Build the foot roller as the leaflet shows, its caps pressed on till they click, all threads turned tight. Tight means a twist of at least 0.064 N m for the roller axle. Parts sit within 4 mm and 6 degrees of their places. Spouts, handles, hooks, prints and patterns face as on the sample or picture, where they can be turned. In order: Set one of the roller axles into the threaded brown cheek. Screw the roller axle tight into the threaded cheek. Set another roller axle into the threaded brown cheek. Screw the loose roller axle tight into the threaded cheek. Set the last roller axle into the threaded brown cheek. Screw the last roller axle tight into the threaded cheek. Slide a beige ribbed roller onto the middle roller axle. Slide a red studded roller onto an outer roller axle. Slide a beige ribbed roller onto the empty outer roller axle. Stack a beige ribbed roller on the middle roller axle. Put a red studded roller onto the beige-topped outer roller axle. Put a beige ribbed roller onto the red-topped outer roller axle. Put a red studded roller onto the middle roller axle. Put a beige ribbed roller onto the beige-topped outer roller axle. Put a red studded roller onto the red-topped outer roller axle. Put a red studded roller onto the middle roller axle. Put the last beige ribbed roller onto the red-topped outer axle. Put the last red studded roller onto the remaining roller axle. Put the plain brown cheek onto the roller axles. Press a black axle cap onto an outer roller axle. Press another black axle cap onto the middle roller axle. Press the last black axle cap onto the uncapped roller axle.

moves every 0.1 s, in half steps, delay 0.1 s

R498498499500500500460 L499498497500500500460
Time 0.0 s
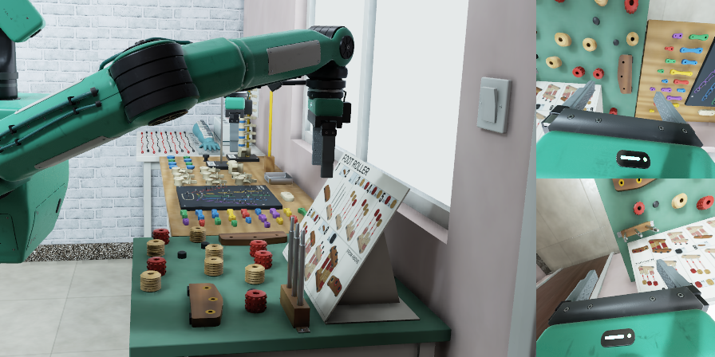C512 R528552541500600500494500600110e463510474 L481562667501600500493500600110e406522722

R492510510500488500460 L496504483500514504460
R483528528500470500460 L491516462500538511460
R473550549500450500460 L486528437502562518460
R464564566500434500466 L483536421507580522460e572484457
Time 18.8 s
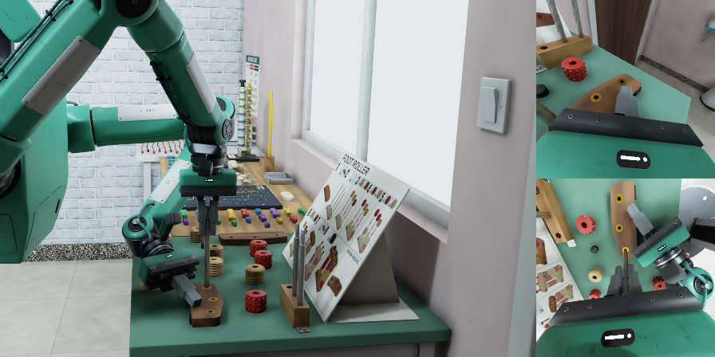C512 R474592573501600501401501485011e443475510 L471619546562539432426500433000e468543652

R496500499497516501500
hold
hold
R496500500499476502510
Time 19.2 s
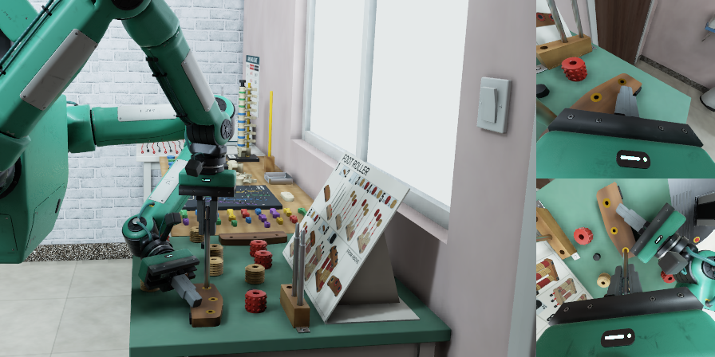C512 R474593573501600501400501504011e441474513 L471619546562539432426500433000e468543652

R496500500499450502500
R498500499499422502500
R501500498500404500500
R500500500500394500500
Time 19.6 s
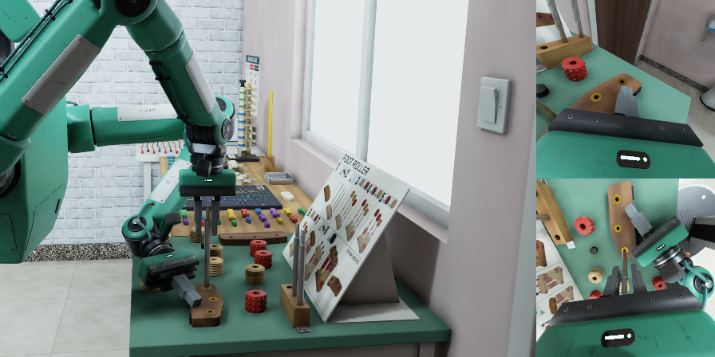C512 R473593573500600500404500473021e445477509 L471619546562539432426500433000e468543652

R498498499500394500500
R500498500500394500500
R500500500500392500500
R500500500500392500500e530542466
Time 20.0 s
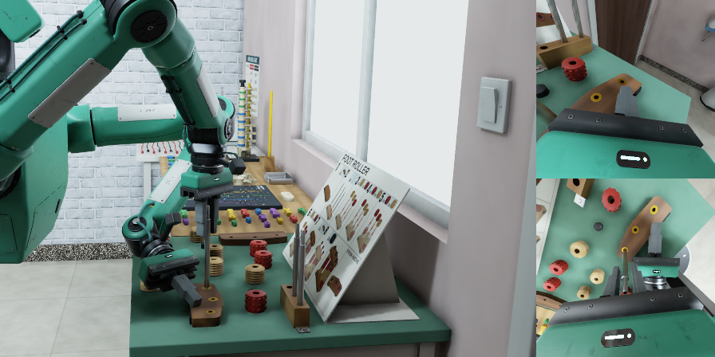C512 R473593573500600500450500414021e452485500 L471619546562539432426500433000e468543652

R498500499502394501500
R498498499502394501500
R500498500500392500500
R500500500500392500500e522538481
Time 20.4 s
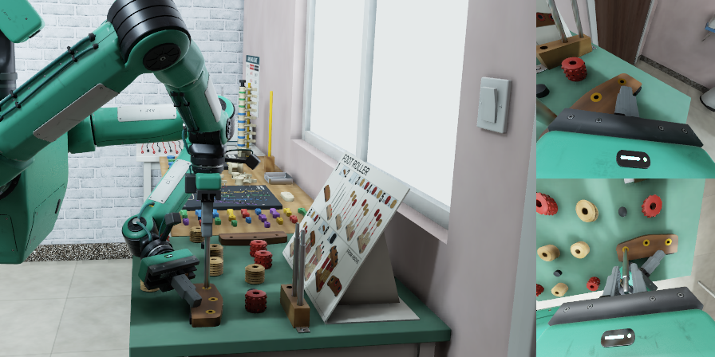C512 R473593573500600500525500403021e458494493 L471619546562539432426500433000e468543652

R498500499500394500500
R498500499500394500500
R498500499500392500500
R500500500502392501500e516536485
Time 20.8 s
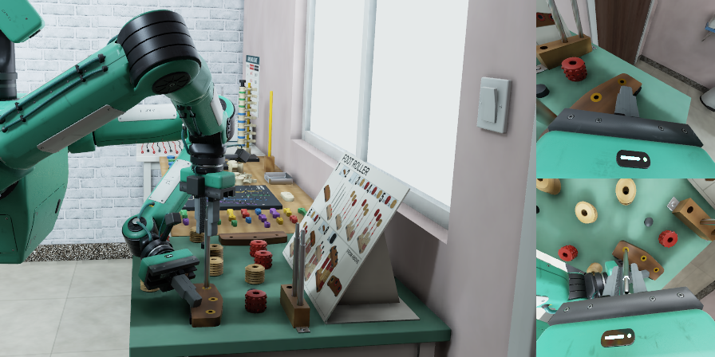C512 R473593573500600500585500448021e463502488 L471619546562539432426500433000e468543652

R500498500502394501500
R500498500500394500500
R498500499500392500500
R500500500500394500500e511530494
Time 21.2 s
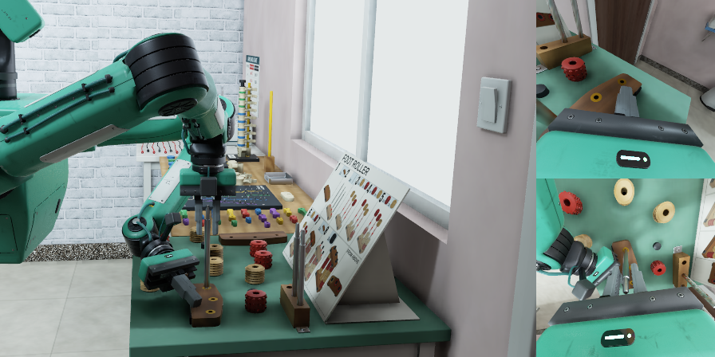C512 R473593573500600500597500523021e466509485 L471619546562539432426500433000e468543652

R498500499500394500500
R497498501500392500500
R498500499500392500500e510528495
R500500500500394500500
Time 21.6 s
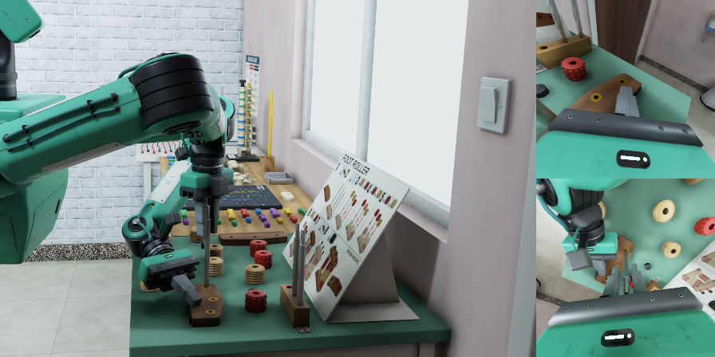C512 R473593573500600501554499584021e468516483 L471619546562539432426500433000e468543652

R500498500500394500500
R498500499500392500500e508528497
R500500500500396500500
R500500500500414500500
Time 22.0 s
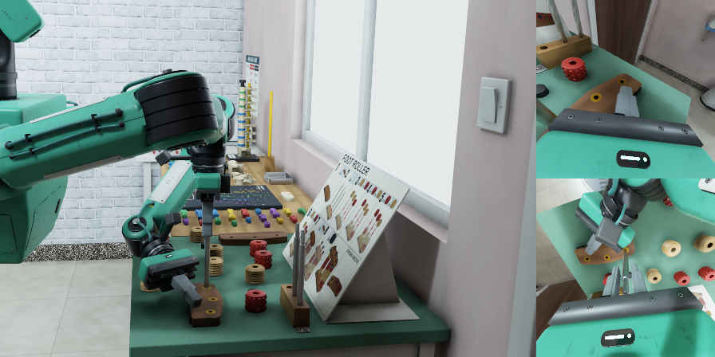C512 R473593573500600501480499598021e470521482 L471619546562539432426500433000e468543652

R500498500500440500479
R498498499500488500500
R498498499498534499500e498488506
R498498499498572499500
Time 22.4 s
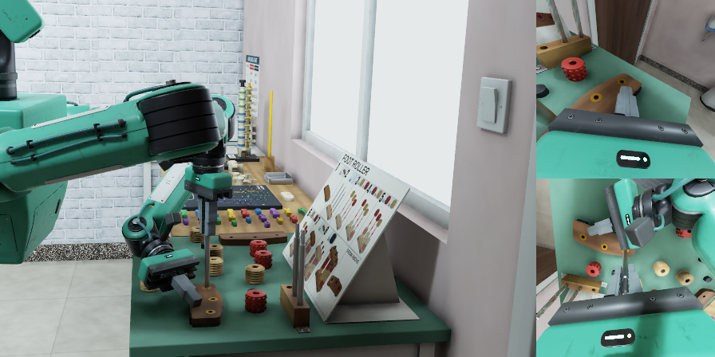C512 R473593573500600501440499580011e471524481 L471619546562539432426500433000e468543652

R498498499500596500500
R498500499500606500500e493476506
R498500499500608500500
R498500499500610500500e493472508
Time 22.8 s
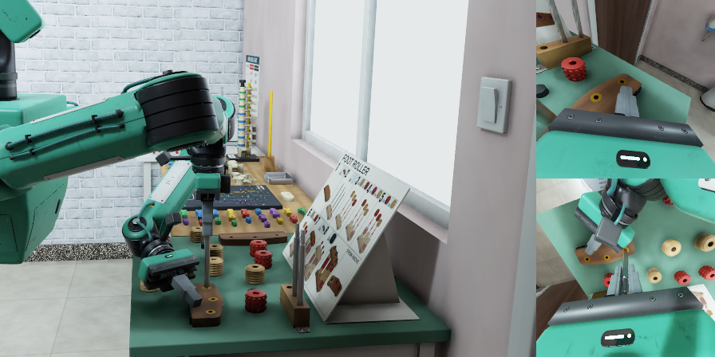C512 R473593573500600500500500600011e469520482 L471619546562539432426500433000e468543652

R498500499500608500500
R498500499500608500500
R498500499500610500500e489472511
R498500499500610500500
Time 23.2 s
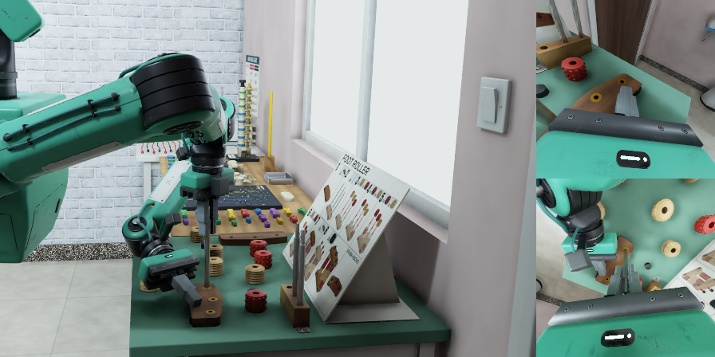C512 R473593573500600501570499571011e468514483 L471619546562539432426500433000e468543652

R498500499500608500500
R498500499498608499500e488468515
R498500499498608499500
R498500499500608500500e485464516
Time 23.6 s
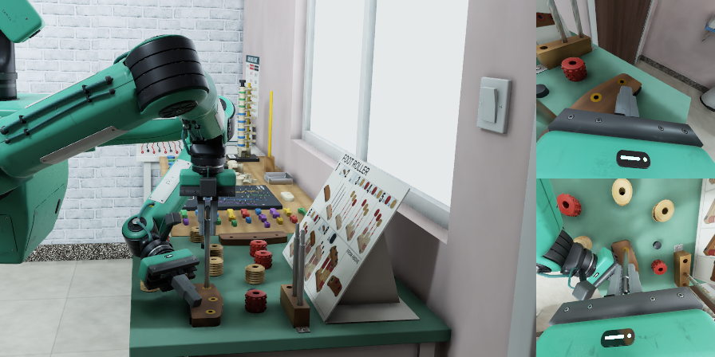C512 R473593573500600501600500510011e465507486 L471619546562539432426500433000e468543652

R498500499500608500500
R498500499500608500500
R498500499500608500500e483464523
R498500499499608502500
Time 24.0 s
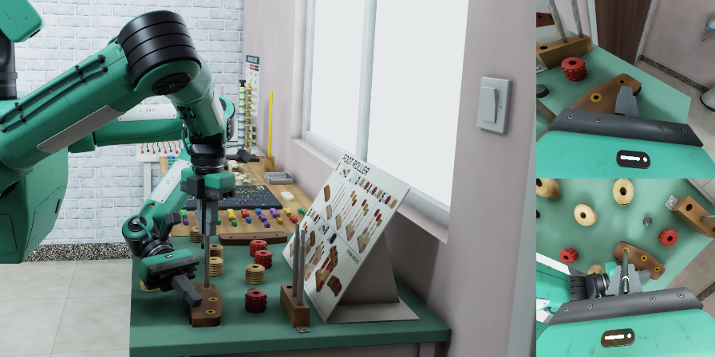C512 R473593573500600501571500429011e462500489 L471619546562539432426500433000e468543652

R498500499497610501500
R498500499498608499500
R498500499500608500500e473458532
R496500499500608500500
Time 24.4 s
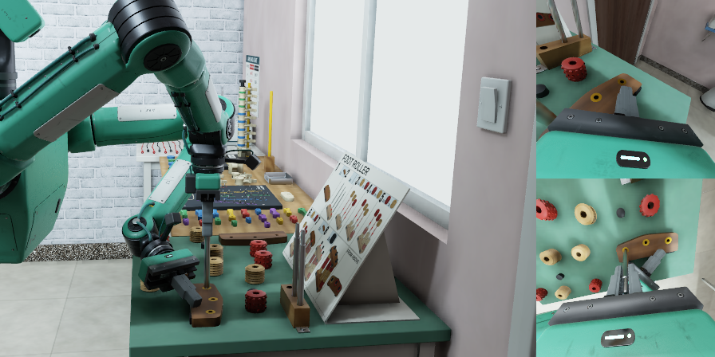C512 R473593573500600500510500401011e457492494 L471619546562539432426500433000e468543652

R496500499498608499500
R498500499498608499500
R498500499497608501500
R498502499497610501500
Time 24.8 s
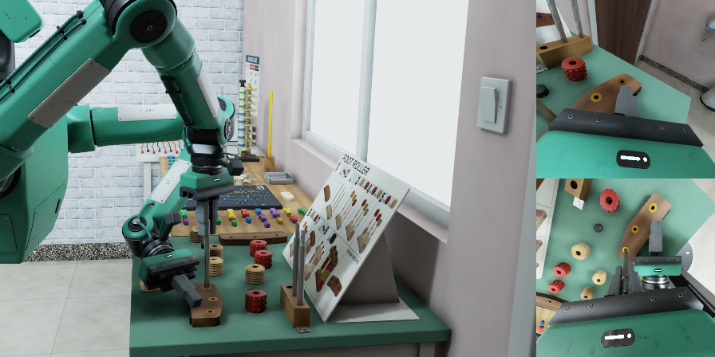C512 R473593573500600501430501428011e451483501 L471619546562539432426500433000e468543652

R496500499497604501500
R496500499497586501500
R496500499497562501500
R496500499497534501500
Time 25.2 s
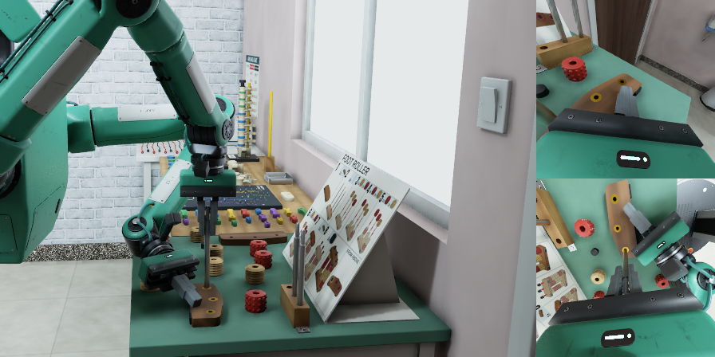C512 R474593573500600501400501493011e443476511 L471619546562539432426500433000e468543652

hold
hold
R496500499497476501510
R496500499497452501500
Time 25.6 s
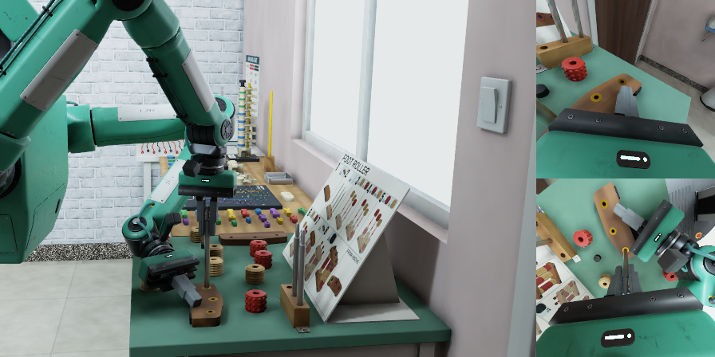C512 R474593573501600501400501509011e441474513 L471619546562539432426500433000e468543652

R496500499499422502500
R500500500499402502500
R501500498500392500500
R500500500500392500500
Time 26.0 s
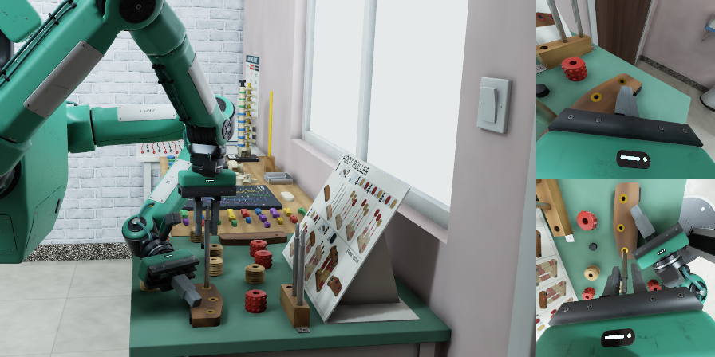C512 R473593573500600500408500460021e447479507 L471619546562539432426500433000e468543652

R498498499502392501500
R500498500502392501500
R501498498500392500500
R500500500500392500500
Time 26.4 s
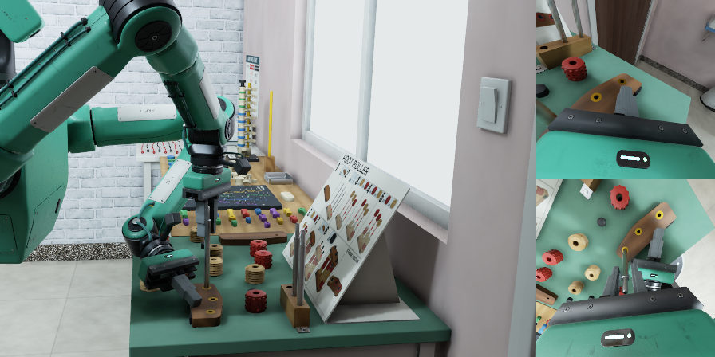C512 R473593573500600500464500407021e455488497 L471619546562539432426500433000e468543652

R498500499500394500500e525540475
R498500499500392500500
R498498499500392500500
R500500500502392501500
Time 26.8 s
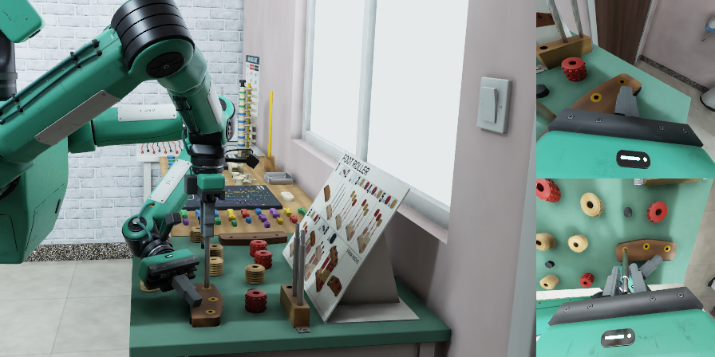C512 R473593573500600500539500408021e460496492 L471619546562539432426500433000e468543652

R500500500502392501500e520538482
R500500500500390500500
R497498501500390500500
R497500501500392500500e516536487
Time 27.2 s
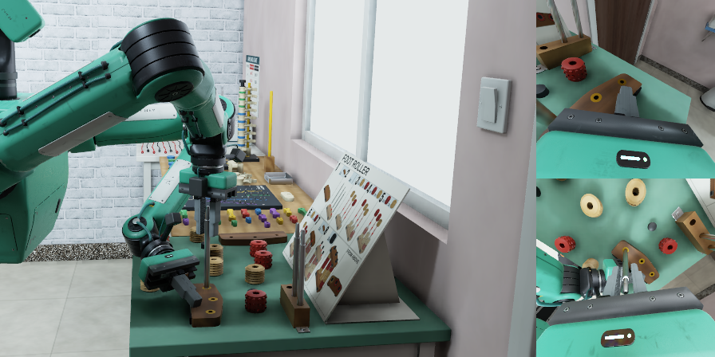C512 R473593573500600500593500463021e464504487 L471619546562539432426500433000e468543652

R500500500500392500500
R500500500500392500500
R500498500500392500500e511532489
R498498499500392500500
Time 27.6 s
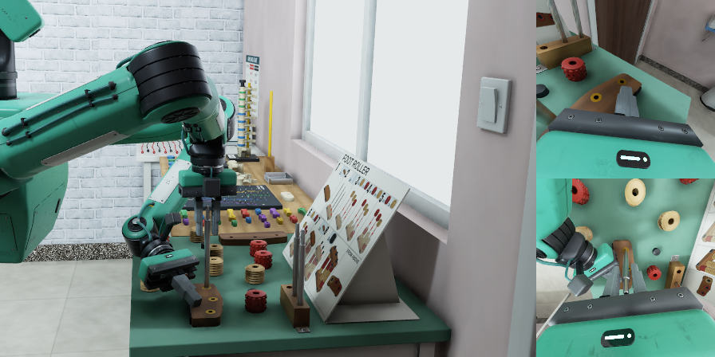C512 R473593573500600500592500539021e467512485 L471619546562539432426500433000e468543652

R498500499500390500500e509528493
R500500500500392500500
R500500500500392500500
R498498499499392502500e508526497
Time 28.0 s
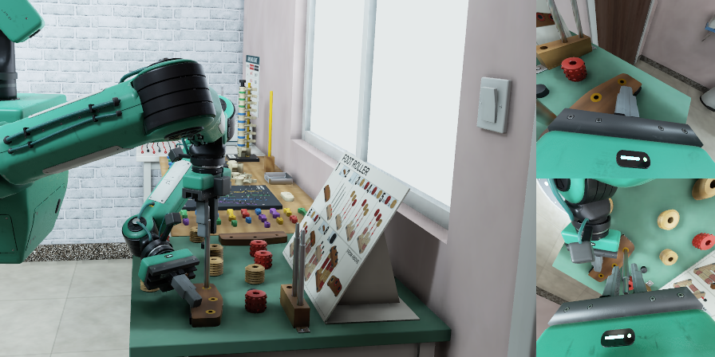C512 R473593573501600500538499593021e469517483 L471619546562539432426500433000e468543652

R498498499500392500500
R500498500500394500500
R500500500500412500500
R500500500500440500479e504510501
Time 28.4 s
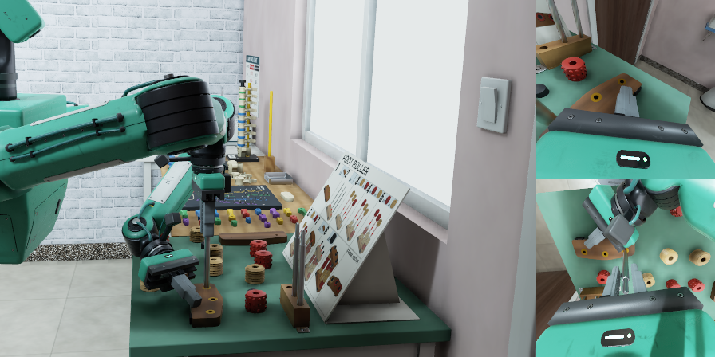C512 R473593573500600501471499596021e470523482 L471619546562539432426500433000e468543652

R498500499500488500500
R498498499498534499500
R498498499500572500500
R498498499500596500500e494480504
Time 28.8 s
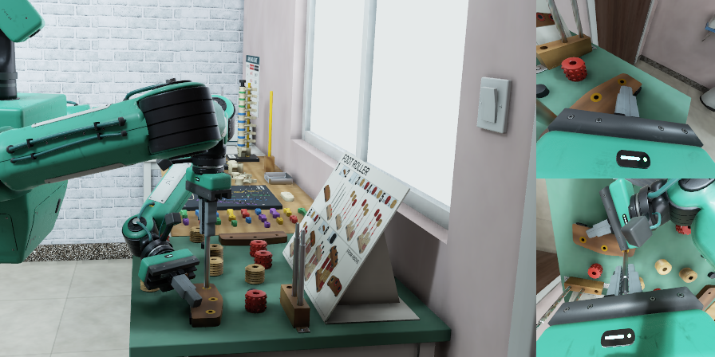C512 R473593573500600500445500583011e471523482 L471619546562539432426500433000e468543652

R498500499500606500500
R498500499500610500500e493474508
R498500499500610500500
R498500499500608500500
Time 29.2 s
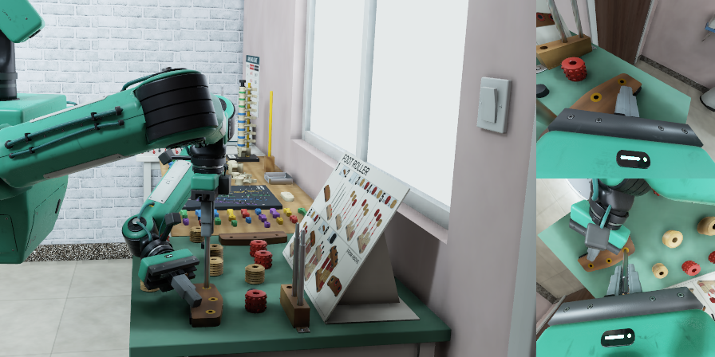C512 R473593573500600501520499598011e469519482 L471619546562539432426500433000e468543652

R498500499500608500500e490470509
R498500499500608500500
R498500499498610499500
R498500499498610499500
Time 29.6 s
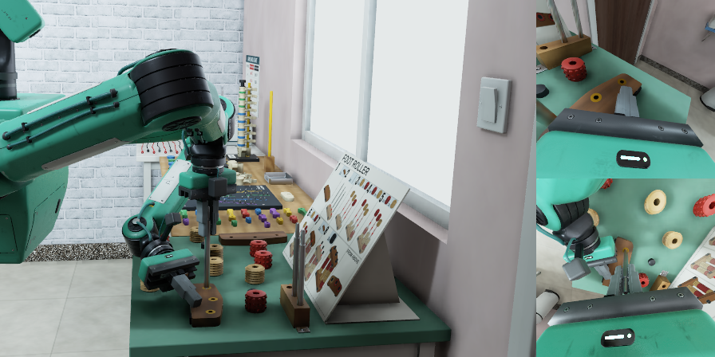C512 R473593573500600501583499556011e467513484 L471619546562539432426500433000e468543652

R498500499500608500500e488470515
R498500499500608500500
R498500499498608499500
R498500499498608499500e487466518
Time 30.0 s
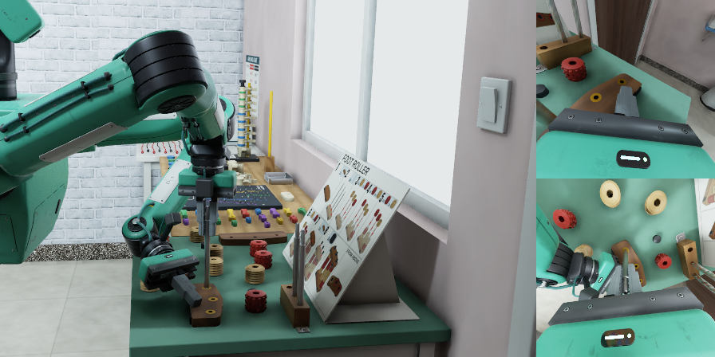C512 R473593573500600501598500481011e465506486 L471619546562539432426500433000e468543652

R498500499500608500500
R498500499500608500500e483462523
R498500499499608502500
R498500499499608502500
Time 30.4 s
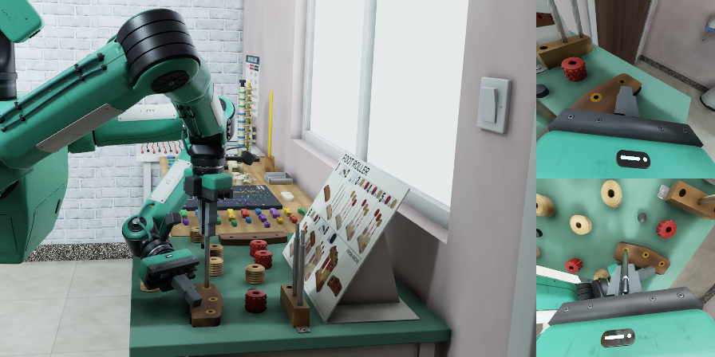C512 R473593573500600501556500417011e461499490 L471619546562539432426500433000e468543652

R498500499498610499500
R498500499498608499500e475458533
R498500499500608500500
R496500499498608499500
